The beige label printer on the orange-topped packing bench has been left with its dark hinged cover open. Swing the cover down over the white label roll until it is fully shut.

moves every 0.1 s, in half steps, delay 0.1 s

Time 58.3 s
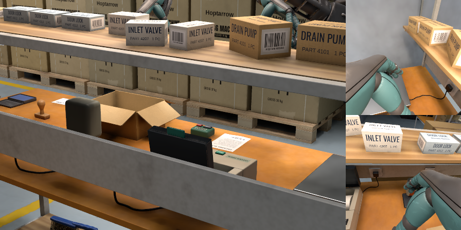C518 R488574658530592473413514452096t515488623i521606624m504606625r487607622e487561767 L567565608469583453416500555096t515512623i521394624m504394625r487393622e641562667

hold
Lt507496501i500497499m500499500
Lt537474501i501491496m500491499r500496499
Lt558443487i503475486m500478495r499487495
Lt551418467i505469479m500461482r497472485
Lt512411453i505470475m500464479r496469480
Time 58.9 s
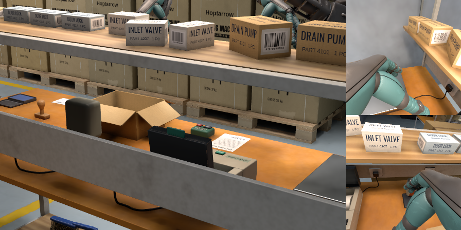C518 R488574658530592473413514452096t515488623i521606624m504606625r487607622e487561767 L567565608469583453416500555090t550490624i522386621m504384624r487388620e641562667

Lt487436462m501480487r496478484
Lt480466480i501495495m501493493r498491492
Lt490489493i500500499m500500499
Lt496498500i499520512m500511507r500504503
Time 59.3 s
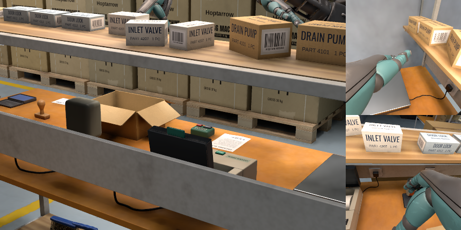C518 R488574658530592473413514452096t515488623i521606624m504606625r487607622e487561767 L567565608469583453416500555032t564401577i527359600m505350606r483358601e641562667

Lt501502502i497543513m500535515r502523513
Lt503504503i497552504m500555509r503547512
Li498540494m500548498r503552503
Lt503503501m500529494r502538494
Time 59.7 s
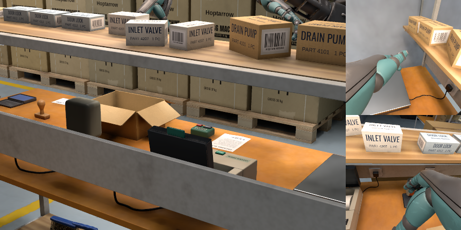C518 R488574658530592473413514452096t515488623i521606624m504606625r487607622e487561767 L567565608469583453416500555000t561401577i524400613m504384619r485382614e641562667

Lt502502500i500507496
Lt501502501m500506498r500506497
Lr500503498
L497506499497506499500r500502498e505498509
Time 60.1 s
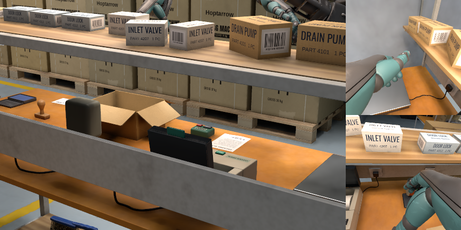C518 R488574658530592473413514452096t515488623i521606624m504606625r487607622e487561767 L567565608469583453416500555000t564404578i523419605m505414613r487420608e641562667

L494518497493514495500e516496523
L492530493489522493500e525492534
L489536493485528490500e535486533
L486540492482532489500
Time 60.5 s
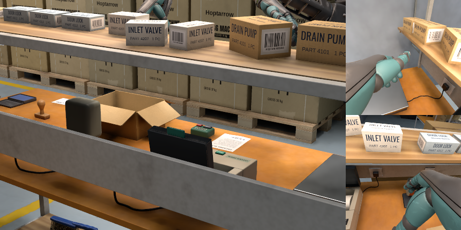C518 R488574658530592473413514452096t515488623i521606624m504606625r487607622e487562767 L566568608467582453422505562000t564404579i523420605m505416611r487422606e644561671

L483542491481534488500
L484542488481534488500
L483542491483532487500
L483542491483532487500
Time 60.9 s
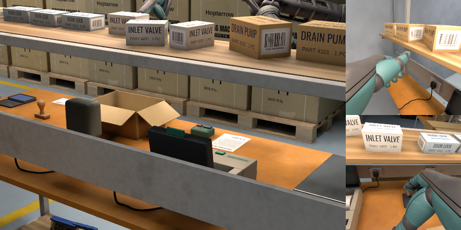C518 R488574658530592473413514452096t515488623i521606624m504606625r487607622e487562767 L563576605463578450439520577000t564404579i523420605m505416611r487422606e653557670

L480542489483532487500
L480544489483532487500
L478544490483532487500e515482461
L477544488484532484500
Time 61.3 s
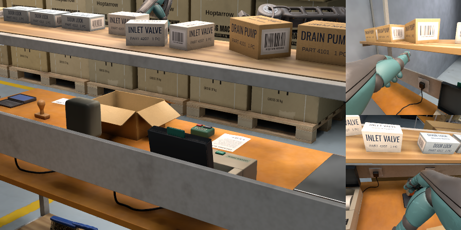C518 R488574658530592473413514452096t515488623i521606624m504606625r487607622e487562767 L558585603460576449461536585000t564404579i523420605m505416611r487422606e658553664

L475544485484532484500
L470544485484532484500
L468542484484532484500
L460538479484532484500
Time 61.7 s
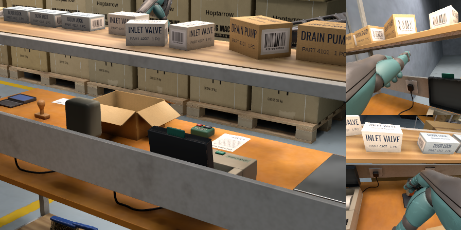C518 R488574658530592473413514452096t515488623i521606624m504606625r487607622e487561767 L552595600457575450486550586000t564404579i523420605m505416611r487422606e659551657

L454536473484532484500
L450532469484530484500
L447530464483530482500
L440528461484530481500e459506454
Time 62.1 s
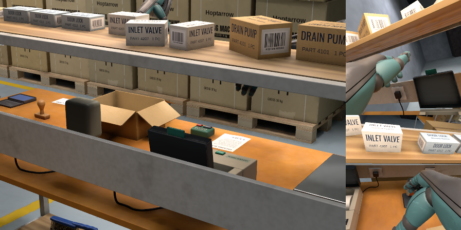C518 R488574658530592473413514452096t515488623i521606624m504606625r487607622e487561767 L543602595454574450512560579000t564404579i523420605m505416611r487422606e654552650

L435524457484530481500
L432522454485530483500
L431524452485532483500
L439520455486528485500
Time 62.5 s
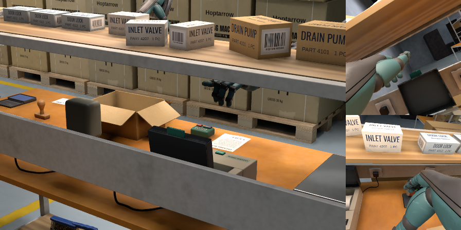C518 R488574658529592473413514452096t515488623i521606624m504606625r487607622e487562767 L529608586454574452536566566000t564404579i523420605m504416611r487422606e644554641

L451516464488520488500
L470510480493512492500
hold
L499500498
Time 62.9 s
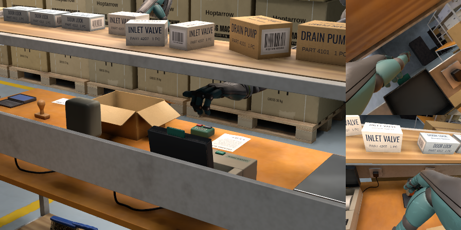C518 R488574658529592473413514452096t515488623i521606624m504606625r487607622e487562767 L518611579453574452552567553000t564404579i523420605m504416611r487422606e635554636

hold
hold
L491498489
L476496470
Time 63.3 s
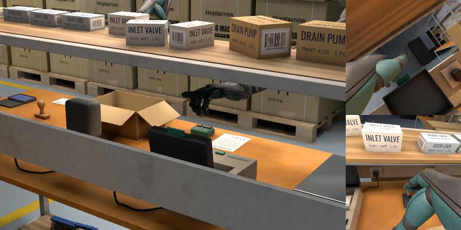C518 R488574658530592473413514452096t515488623i521606624m504606625r487607622e487562767 L518611579453574453552567553000t564404579i523420605m504416611r487422606e634554636

L460492451e455498478
L453492439e443496473
L448492435e434494474
L447492433e430494476
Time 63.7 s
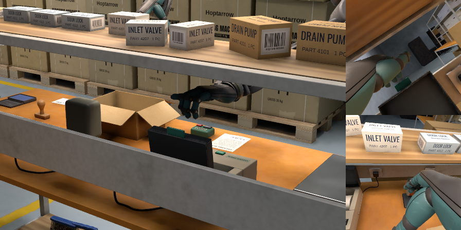C518 R488574658530592473413514452096t515488623i521606624m504606625r487607622e487561767 L510610568453574453552567553000t564404579i523420605m504416611r487422606e626554632

L452502438e428492479
L461520444e425490483
L477540465e432490491
L493554488500498500500e448494498
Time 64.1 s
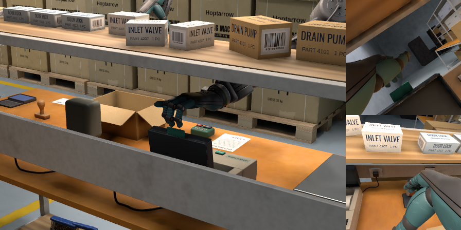C518 R488574658529592473413514452096t515488623i521606624m504606625r487607622e487562767 L500612556453574453553567552000t564404579i523420605m504416611r487422606e611552627

L510552510
L519536524
L526516536
L530500543
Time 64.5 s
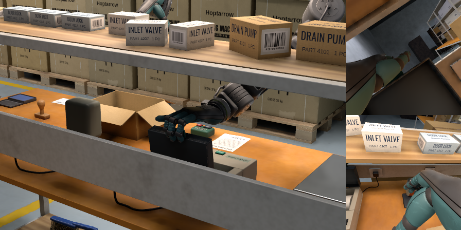C518 R488574658530592473413514452096t515488623i521606624m504606625r487607622e487562767 L502620558453574452552567552000t564404579i523418605m504416611r487422606e605552628

L537494555
L541492562501502497500i500503500
L544496564
L545504566i500502499
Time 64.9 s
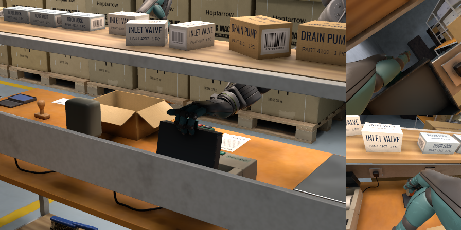C518 R488574658530592473413514452096t515488623i521606624m504606625r487607622e487562767 L509619569454575453553566553000t564404579i523419605m504416611r487422606e618556632

L544514564
L541524562502500499500
L539534558
L538540554
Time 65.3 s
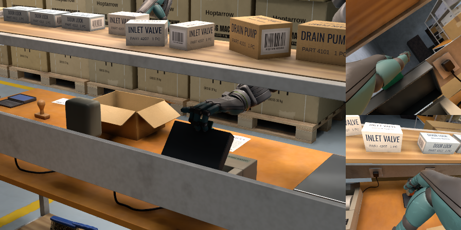C518 R488574658530592473413514452096t515488623i521606624m504606625r487607622e487562767 L518623583454576453553565554000t564404579i523421604m504416611r487422606e630557638

L535548549
L531554542502500499500
L526558536i500499500
L522554526501500497500
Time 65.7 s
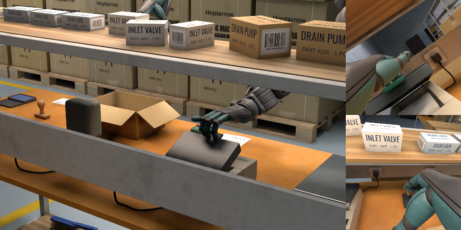C518 R488574658530592473413514452096t515488623i521606624m504606625r487607622e487562767 L525633593454576454553565554000t564404579i523421604m504416611r487422606e633558643

L516548519501500497500
L510540513
L507534508502500499500
L504528502
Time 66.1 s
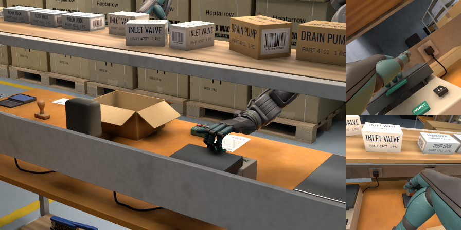C518 R488574658530592473413514452096t515488623i521606624m504606625r487607622e487562767 L528642596455576454554564554000t564404579i523420604m505415611r487422606e630560645

L503526501502500496500
L503528501
L503524501
Li500500501m500502503r500501502
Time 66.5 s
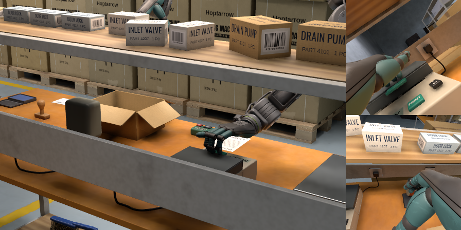C518 R488574658530592473413514452096t515488623i521606624m504606625r487607622e487561767 L528644597455576453554565553000t564404579i523419604m505414609r487420604e627561645

Lm500503503r500502503
L503522501507500496500m500504504
Li500501501r500503503
L503504501
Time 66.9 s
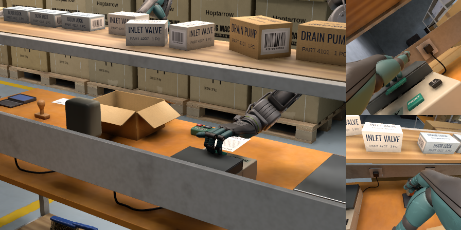C518 R488574658530592473413514452096t515488623i521606624m504606625r487607622e487561767 L528644597455575452553566553000t564404579i523419605m505414609r487420605e627561645

L503474505m500504504
L507446512m501504503
L513422522503502501500m500501500r500500499
L524424537m500499498e574474503
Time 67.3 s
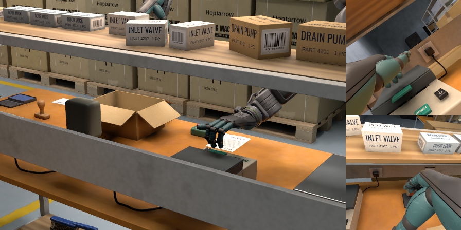C518 R488574658530592473413514452096t515488623i521606624m504606625r487607622e487562767 L530637598456577454555563555000t564404579i523420605m505418614r487423607e633560646

L532432551m500498498r500499499
L533442553
L531454549
L521470532
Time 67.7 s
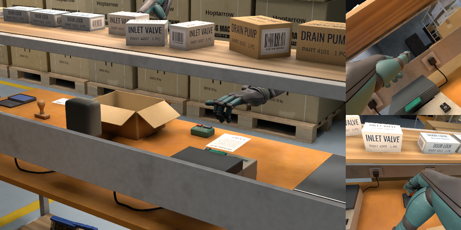C518 R488574658530592473413514452096t515488623i521606624m504606625r487607622e487562767 L536624608456578455555563555000t564404579i523420605m505416612r487422606e648554648

L509488516
L501498502
hold
hold
